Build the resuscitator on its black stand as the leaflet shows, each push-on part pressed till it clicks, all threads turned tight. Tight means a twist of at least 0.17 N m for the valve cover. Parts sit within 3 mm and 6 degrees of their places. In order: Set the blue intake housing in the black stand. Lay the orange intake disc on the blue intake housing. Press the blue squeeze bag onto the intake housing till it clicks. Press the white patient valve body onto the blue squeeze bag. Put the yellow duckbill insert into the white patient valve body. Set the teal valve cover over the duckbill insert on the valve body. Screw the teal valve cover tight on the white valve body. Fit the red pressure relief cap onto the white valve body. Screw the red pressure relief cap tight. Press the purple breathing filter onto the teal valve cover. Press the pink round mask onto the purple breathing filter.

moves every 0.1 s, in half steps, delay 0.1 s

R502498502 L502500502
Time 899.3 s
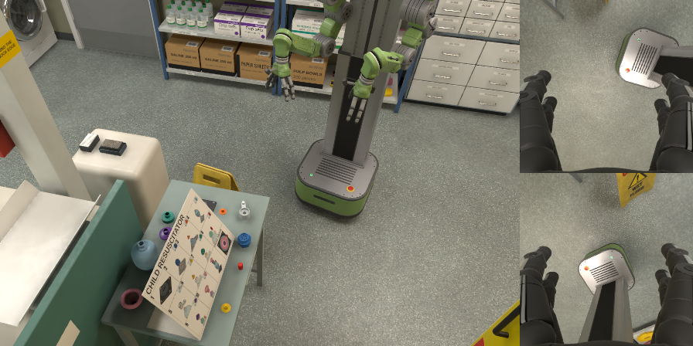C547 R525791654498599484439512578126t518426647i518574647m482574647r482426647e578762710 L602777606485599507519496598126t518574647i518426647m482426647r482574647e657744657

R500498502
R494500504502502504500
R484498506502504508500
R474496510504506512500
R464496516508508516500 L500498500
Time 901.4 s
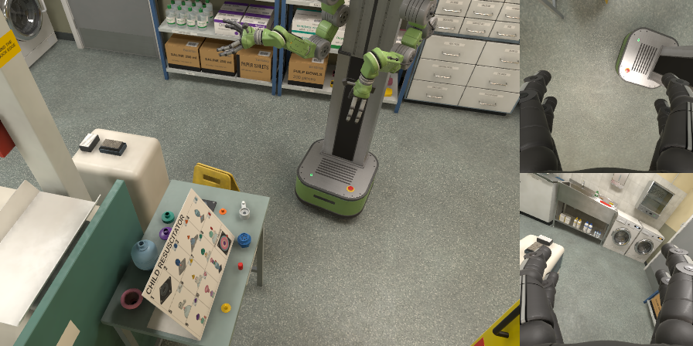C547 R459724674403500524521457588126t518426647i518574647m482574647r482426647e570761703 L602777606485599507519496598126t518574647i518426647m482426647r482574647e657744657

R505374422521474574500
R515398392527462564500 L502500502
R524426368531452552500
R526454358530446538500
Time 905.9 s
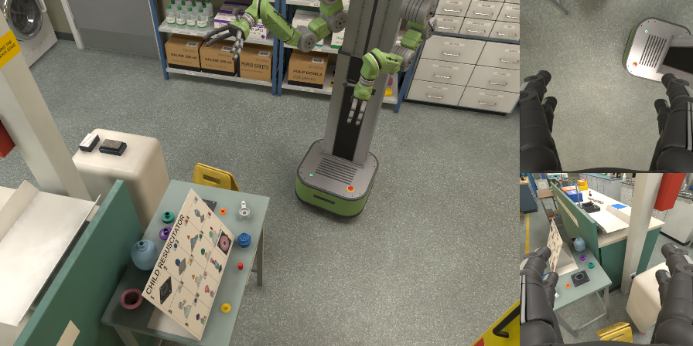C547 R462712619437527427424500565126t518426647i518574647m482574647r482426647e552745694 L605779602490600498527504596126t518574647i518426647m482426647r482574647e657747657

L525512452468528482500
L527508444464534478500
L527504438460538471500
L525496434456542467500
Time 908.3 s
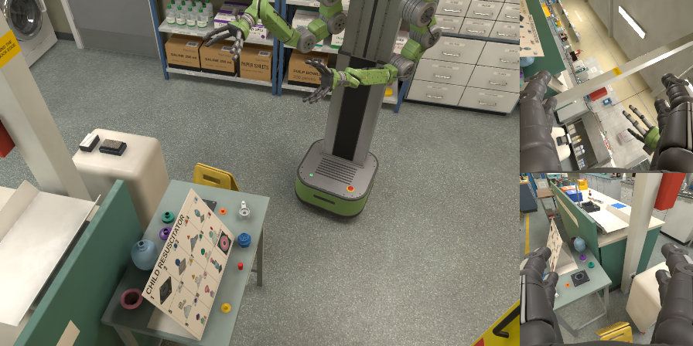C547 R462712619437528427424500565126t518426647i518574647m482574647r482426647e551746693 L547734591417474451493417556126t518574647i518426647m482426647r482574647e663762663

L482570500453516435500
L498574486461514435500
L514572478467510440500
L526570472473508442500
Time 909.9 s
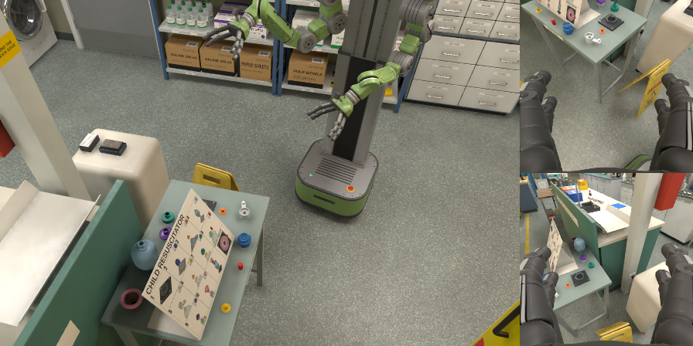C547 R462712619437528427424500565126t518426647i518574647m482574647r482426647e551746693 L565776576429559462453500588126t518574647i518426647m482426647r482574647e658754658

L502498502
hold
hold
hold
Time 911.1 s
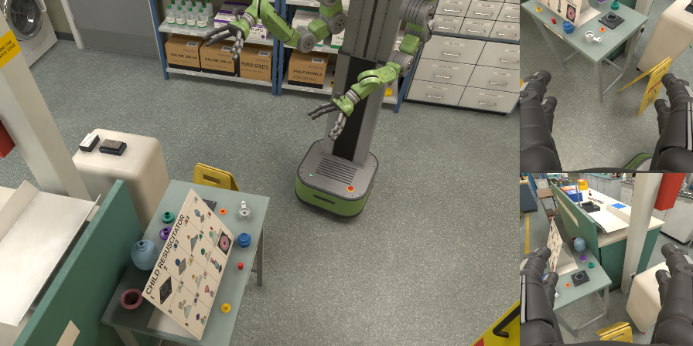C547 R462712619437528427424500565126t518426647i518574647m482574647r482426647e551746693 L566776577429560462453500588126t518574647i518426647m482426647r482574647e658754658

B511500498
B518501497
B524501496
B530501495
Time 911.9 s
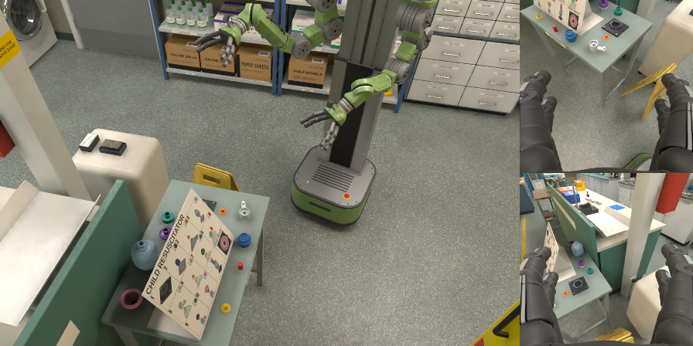C547 R451712604435528429426500567126t518426647i518574647m482574647r482426647e541745674 L554776559428560464455500589126t518574647i518426647m482426647r482574647e647754636

B552501490
B555502490
B557502490
B560502489
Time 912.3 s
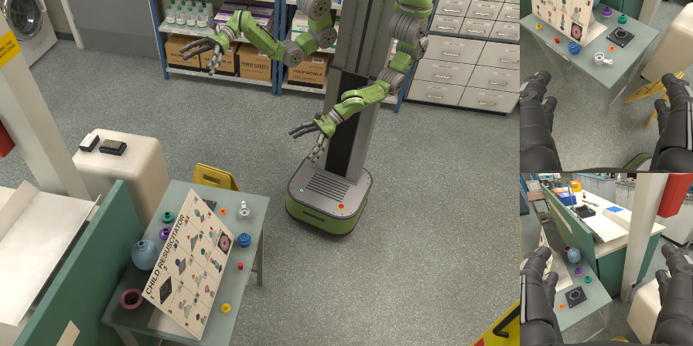C547 R438712589433528431428500569126t518426647i518574647m482574647r482426647e531745656 L540776541427560466458500591126t518574647i518426647m482426647r482574647e635754614

B561501489
B561501489
B561501489
B560502489
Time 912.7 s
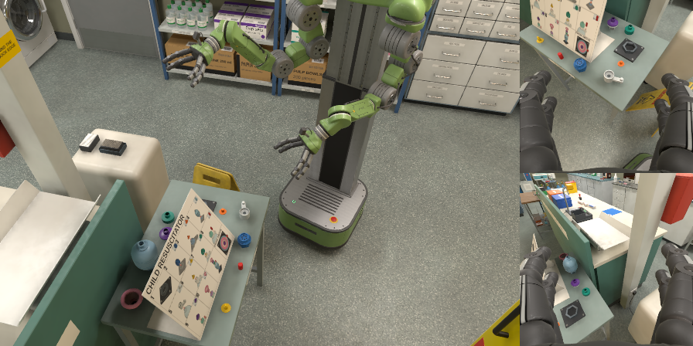C547 R424712571431528433430500572126t518426647i518574647m482574647r482426647e518745635 L523776520426560469461500592126t518574647i518426647m482426647r482574647e621754590

B558502490
B556502490
B554501490
B551501491
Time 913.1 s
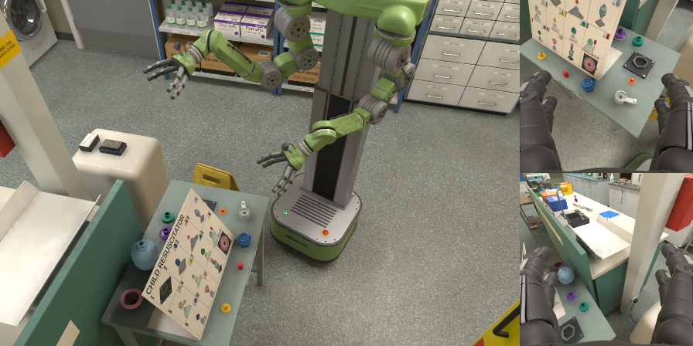C547 R409712555429528435432500574126t518426647i518574647m482574647r482426647e506746617 L507776501425560471464500593126t518574647i518426647m482426647r482574647e608754569

B547501492
B542501493
B537501493
B531501494
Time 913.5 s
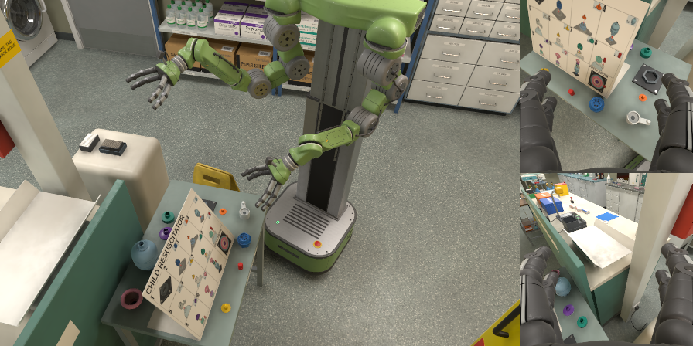C547 R397712542428528437434500575126t518426647i518574647m482574647r482426647e496746603 L494776486425560473466500594126t518574647i518426647m482426647r482574647e597754552

B526501495
B520501497
B514501498
B508500499
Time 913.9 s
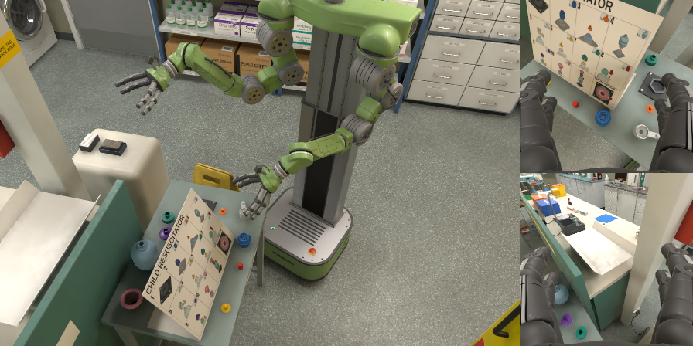C547 R391712536427528438435500576126t518426647i518574647m482574647r482426647e491746596 L487776478424560474467500595126t518574647i518426647m482426647r482574647e591754545

hold
hold
hold
hold
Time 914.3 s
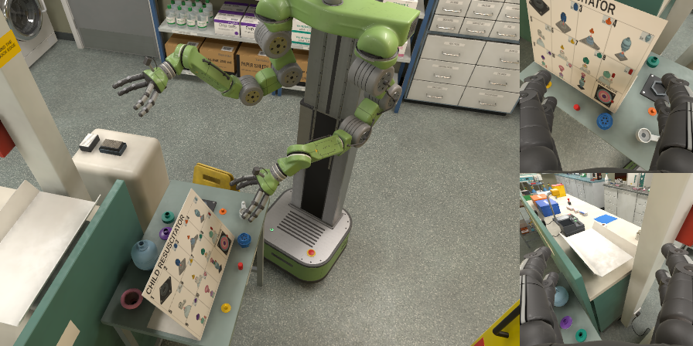C547 R390712536427528438435500576126t518426647i518574647m482574647r482426647e491746595 L486776478424560474467500595126t518574647i518426647m482426647r482574647e591754544

hold
hold
R502502500 L502502500
R504508502e500510500 L502508502e500510500
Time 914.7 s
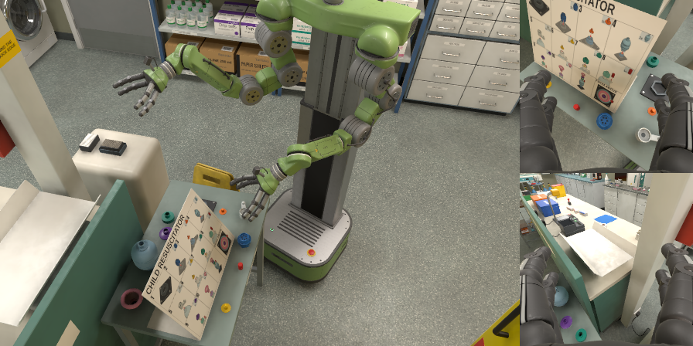C547 R390712535427528438435500576126t518426647i518574647m482574647r482426647e490746595 L486776477424560474467500595126t518574647i518426647m482426647r482574647e591754544

R504520504e500524500 L504520502e500524500
R504534502e498536500 L504534502e500536500
R502544502e502542500 L502546502e500542500
R502550500e504546502 L500552500e500546500
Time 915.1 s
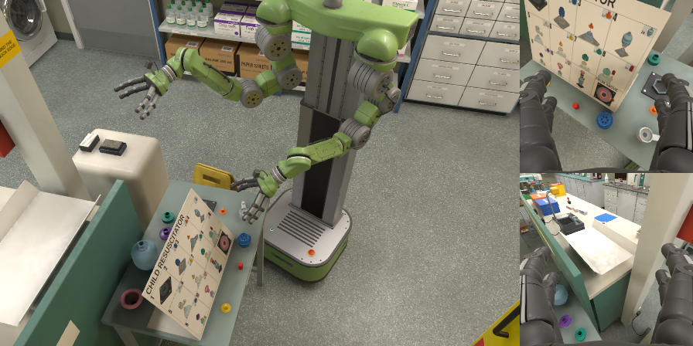C547 R391718536427528438435500576126t518426647i518574647m482574647r482426647e491753595 L486782478424560474467500595126t518574647i518426647m482426647r482574647e591761544

R502550500e502548500 L502550500e500546500
R502546500e500548500 L502546500e500546500
R502542502e498544500 L502542502e500546500
R504540502e498544500 L502540502e500544500
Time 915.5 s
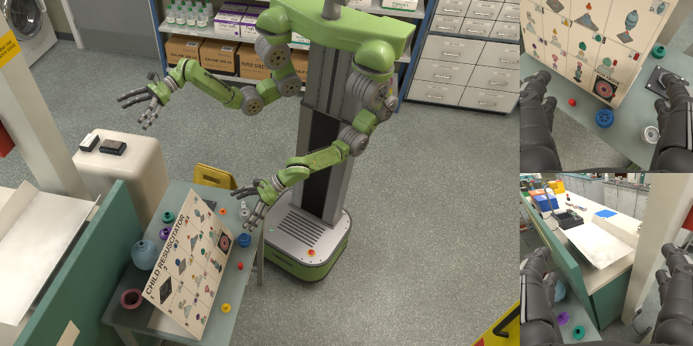C547 R390729535427528438435500576126t518426647i518574647m482574647r482426647e491763595 L486793477424560474467500595126t518574647i518426647m482426647r482574647e591771544

R504540502e498544500 L502538500e500544500
R502542500e500544500 L502542500e498544500
R502542500e500542500 L502542500e500544500
R502540500e500542500 L502542502e500542500
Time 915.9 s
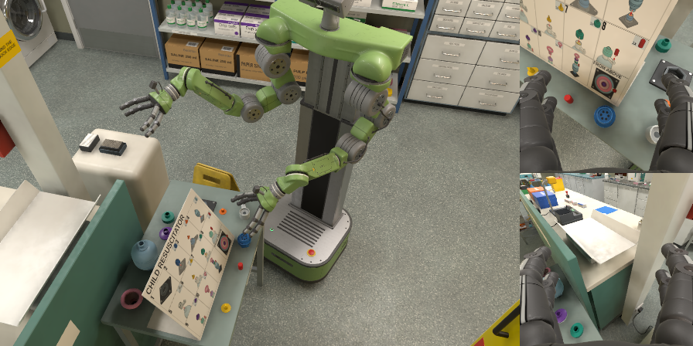C547 R390738536427528438435500576126t518426647i518574647m482574647r482426647e491772595 L486802478424560474467500595126t518574647i518426647m482426647r482574647e591780544

R502538502e498542500 L502540502e500542500
R502540502e500542500 L502540500e500542500
R504540502e500542500 L502540500e498542500
R504534500e496540498 L502534500e498540498
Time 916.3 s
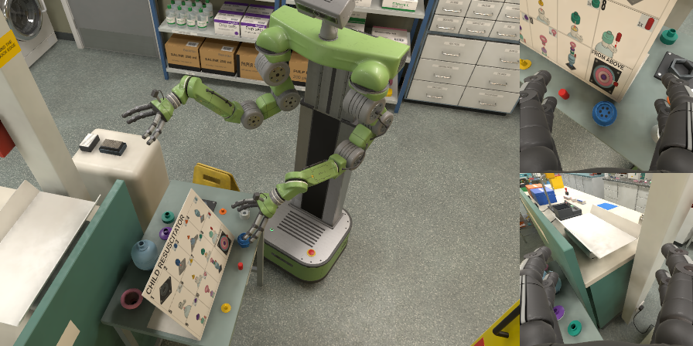C547 R390747536427528438435500576126t518426647i518574647m482574647r482426647e491781595 L486811477424560474467500595126t518574647i518426647m482426647r482574647e591789544

R502520500e494530498 L502520502e498532498
R502508502 L502508502
hold
hold
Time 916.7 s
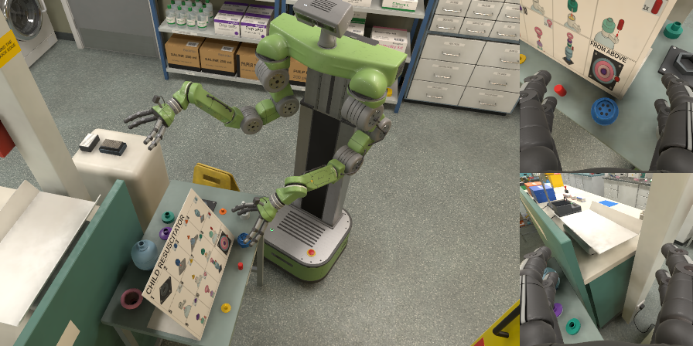C547 R390751536427528438435500576126t518426647i518574647m482574647r482426647e491785595 L486815478424560474467500595126t518574647i518426647m482426647r482574647e591793544

hold
R502498500 L502500500
Lt500497500i500503500m500503500r500497500
L504504500t500492500i500509500m500509500r500491500
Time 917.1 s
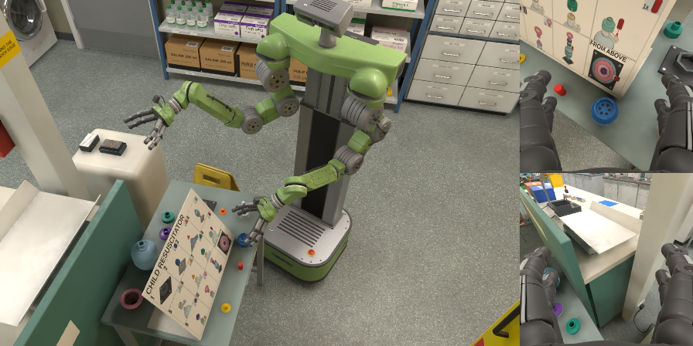C547 R390751536427528438435500576126t518426647i518574647m482574647r482426647e490785595 L486815478424560474467500595126t518573647i518427647m482427647r482573647e591793544

L508508500500502500500t500488500i500512500m500512500r500488500
L510512500t500489500i500511500m500511500r500489500
L510514500500502500500t500492500i500511500m500511500r500489500
L508510502t500494500i500511500m500511500r500489500
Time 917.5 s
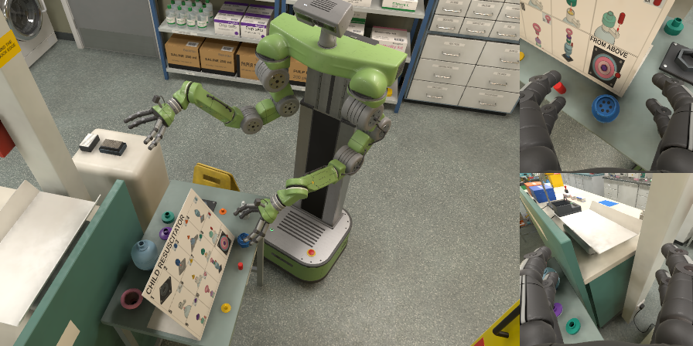C547 R390751536427528438435500576126t518426647i518574647m482574647r482426647e490785595 L488818477424560475469500595104t518560647i518440647m482440647r482560647e591794544

Lt500495500i500511500m500511500r500489500
Lt500495500i500511500m500511500r500489500
Lt500493500i500504500m500504500r500496500
Lt500492500i500504500m500504500r500496500
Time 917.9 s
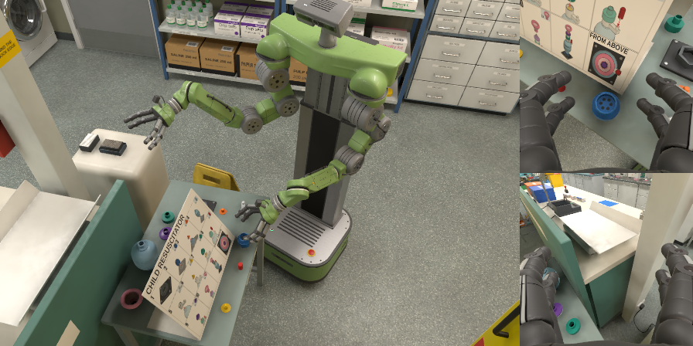C547 R390751536427528438435500576126t518426647i518574647m482574647r482426647e490785595 L488818478424560475469500595085t518553647i518452647m482452647r482548647e592794545

Lt500491500i500504500m500504500r500496500
L502498500t500498500i500510499m500510499r500490499
Lt500489499i500524497m500524497r500476497
L502496500t500499500i500500499m500500499r500500499
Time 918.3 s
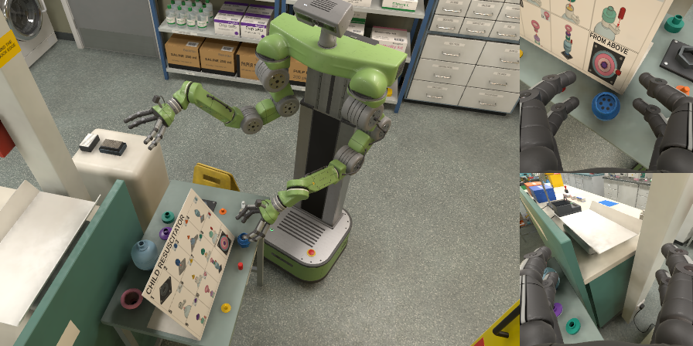C547 R390751536427528438435500576126t518426647i518574647m482574647r482426647e490785595 L488818478424560475469500595068t518546647i518462646m482462646r482538646e592794545

Lt500498500i500494501m500494501r500506501
L502500502i500488501m500488501r500512501
hold
hold
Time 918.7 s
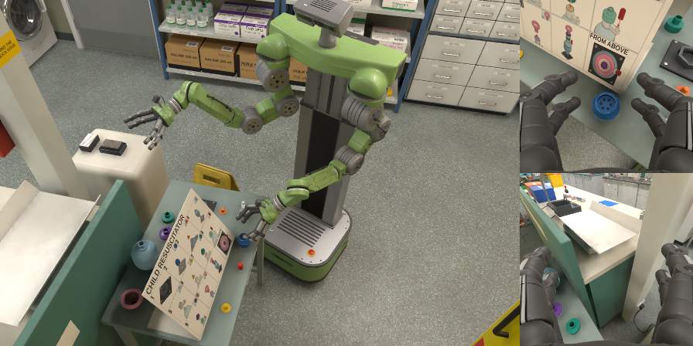C547 R390751536427528438435500576126t518426647i518574647m482574647r482426647e490785595 L488818478424560475469500595071t518544647i518457647m482457647r482543647e592794545

L500510500
L496524498
L494536498
L492542498
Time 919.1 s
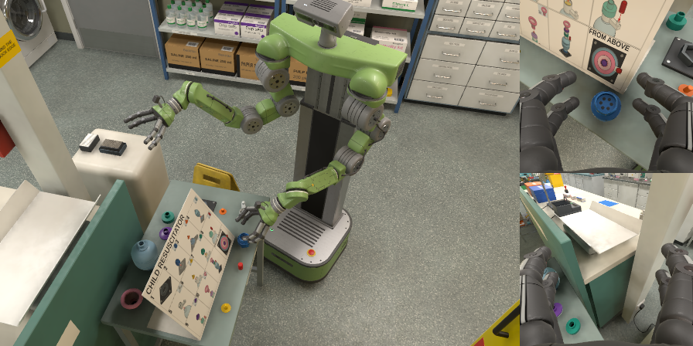C547 R390751536427528438435500576126t518426647i518574647m482574647r482426647e490785595 L487823477424560475469500595071t518544647i518456646m482456646r482544646e591795544

L494542500
L494538498
L496528498498500502500
L498520500i500501500m500501500r500499500
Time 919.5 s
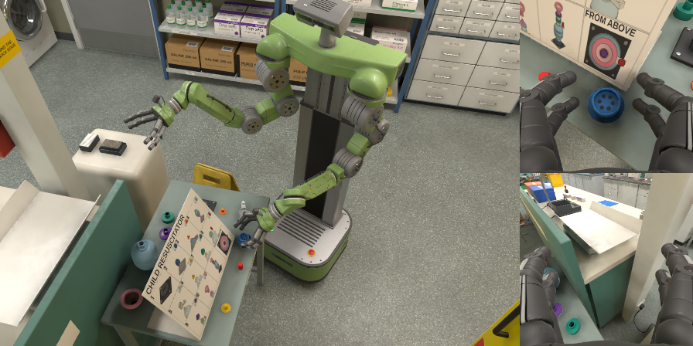C547 R390751536427528438435500576126t518426647i518574647m482574647r482426647e490785595 L485831477424560475469500595071t518544647i518456646m482456646r482544646e591797544

L500512500t500494500i500506500m500506500r500494500
Lt500488500i500512500m500512500r500488500
L502502500t500488500i500512500m500512500r500488500
Lt500489500i500512500m500512500r500488500
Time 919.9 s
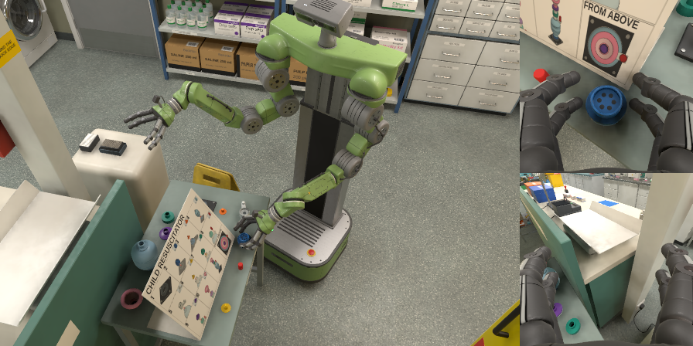C547 R390751536427528438435500576126t518426647i518574647m482574647r482426647e490785595 L485833477424559475469500595053t518534647i518465646m482465646r482535646e591798544

Lt500496499i500506499m500506499r500494499
Lt500494498i500509498m500511498r500489498
Lt500492497i500513496m500517496r500483496
Li500512497m500517496r500483496
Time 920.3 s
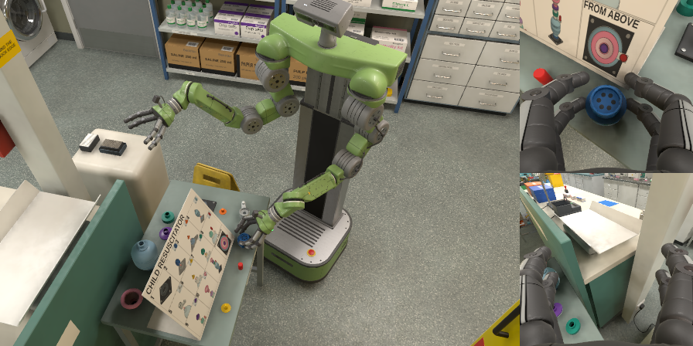C547 R390751536427528438435500576126t518426647i518574647m482574647r482426647e490785595 L485833477424559475469500595034t518526645i518476645m482468646r482532646e591798544

Li500508498
Li500503500
hold
Lt500506503i500489504m500505500r500495500
L502490502m500506500r500494500
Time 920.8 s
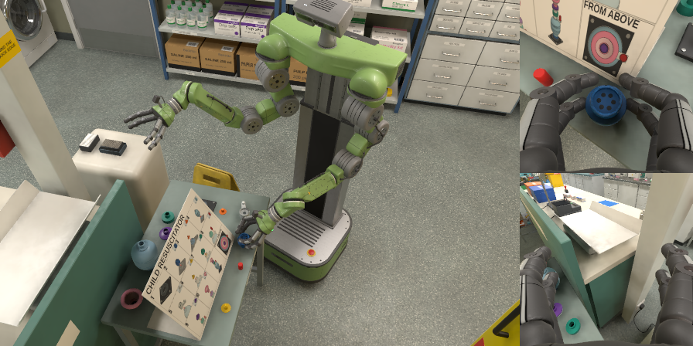C547 R390751536427528438435500576126t518426647i518574647m482574647r482426647e490785595 L485833477424559475469500595024t518522644i518482644m482468646r482532646e591798544

L502480502t500505502m500507500r500493500
L502460500m500509500r500491500
L502438500m500510499r500490499
L502444500m500511499r500489499
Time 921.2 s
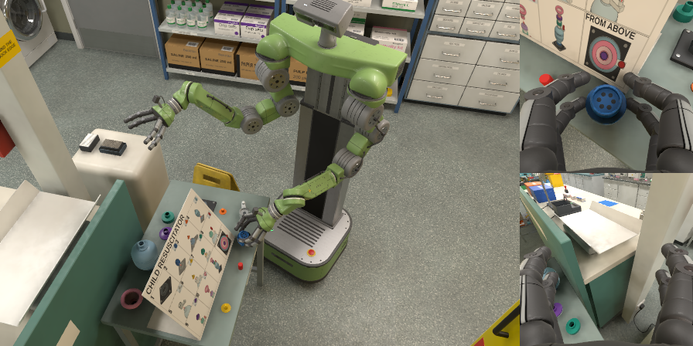C547 R390751536427528438435500576126t518426647i518574647m482574647r482426647e490785595 L485825477424559475469500595039t518527646i518473647m482468648r482533648e590796544

L502472502m500511498r500488498
Lm500512498r500487498
Lm500513497r500487497
Lm500514497r500486497
L494486506500502500500m500515496r500485496
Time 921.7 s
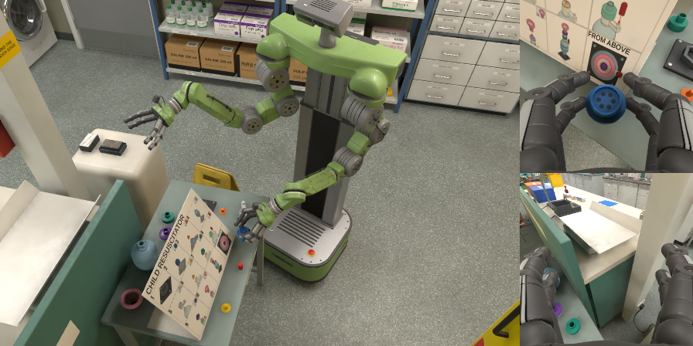C547 R390751536427528438435500576126t518426647i518574647m482574647r482426647e490785595 L485821477424559475469500595039t518527646i518473647m482468648r482532648e590795543

L484464514500504500500m500516496r500484496
L474444530500506500500r500483495
L465434548500510500500m500517496
L459436563500512500500m500518495r500482495
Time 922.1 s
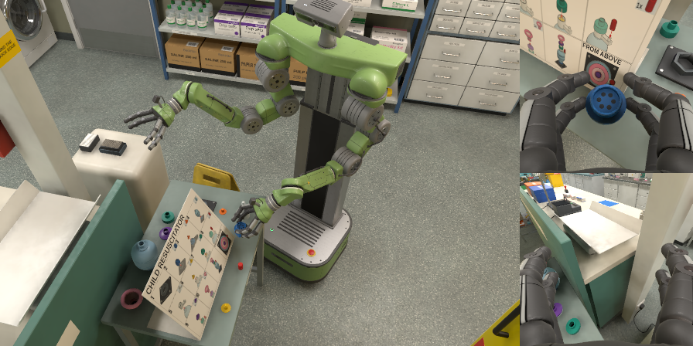C547 R390751536427528438435500576126t518426647i518574647m482574647r482426647e490785595 L481813481423559477472500596039t518527646i518473647m482468648r482532647e588792542

L455444575500514500500m500519495r500481495
L451456583502516500500
L447468585502518500500m500520494r500480494
L441482583500522500500m500521494r500479494
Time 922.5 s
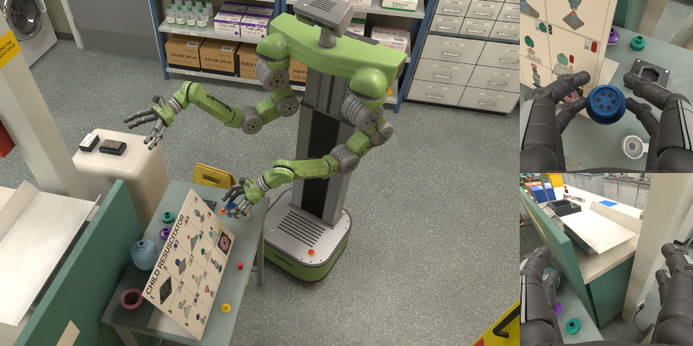C547 R390751536427528438435500576126t518426647i518574647m482574647r482426647e490785595 L470803498421560486482500598039t518527646i518473647m482468647r482532647e583789541

L433500579500522500500r500478494
L423514567500522500500m500522494
L415526549500524500500m500523493r500477493
L420540531500522502500m500524493r500476493
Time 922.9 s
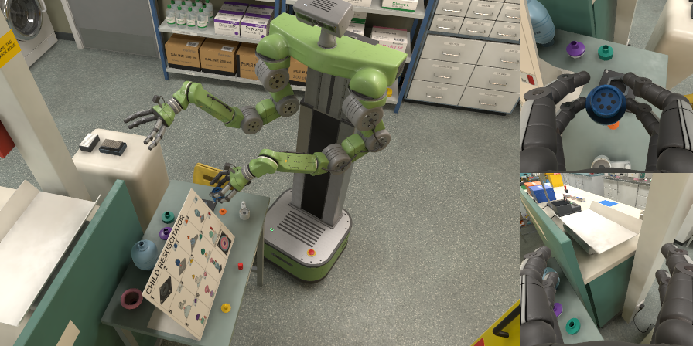C547 R390751536427528438435500576126t518426647i518574647m482574647r482426647e490785595 L454804513420560498498501600039t518527646i518473647m482468647r482532647e572788539

L430550515502518502500
L448556505502512500500m500525492r500475492
L468556502500508502500r500474492
L484552502500506502500m500526492r500473492
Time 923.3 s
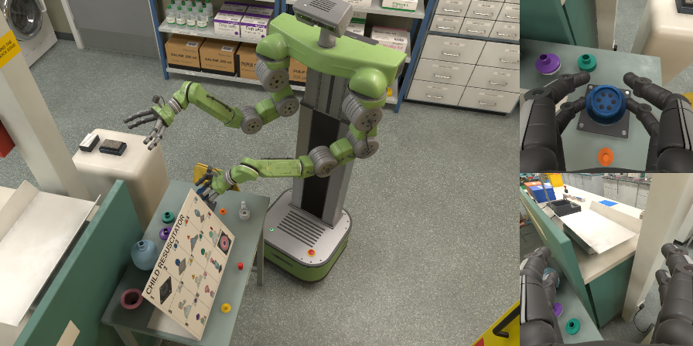C547 R390751536427528438435500576126t518426647i518574647m482574647r482426647e491785595 L440814517421561508510500600039t518527646i518473647m482469647r482532647e562788536

L492544502m500527492
L496526500m500527491r500472491
L500512500m500528491r500471491
Lm500529491
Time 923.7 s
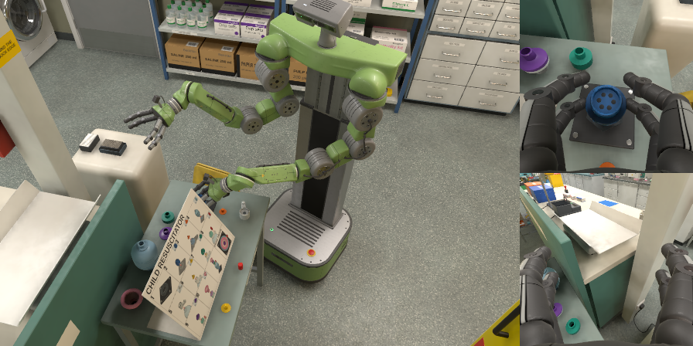C547 R390751536427528438435500576126t518426647i518574647m482574647r482426647e491785595 L438823517421560509512500599039t518527646i518473647m482469647r482532647e561790536

Lm500529490r500470490
Lm500530490r500469490
Lm500531490
L504500500r500468489
L502508500m500532489r500467489
L502516500
L502516502m500533489r500466488
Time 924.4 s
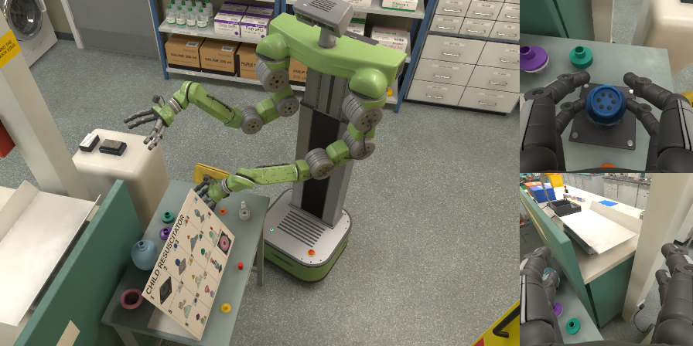C547 R390751536427528438435500576126t518426647i518574647m482574647r482426647e491785595 L438824517421560509512500599039t518527646i518473647m482469647r482532647e561790536

L502514502m500534488r500465488
L502512500
L504512500m500535488r500464487
L504510500m500535487
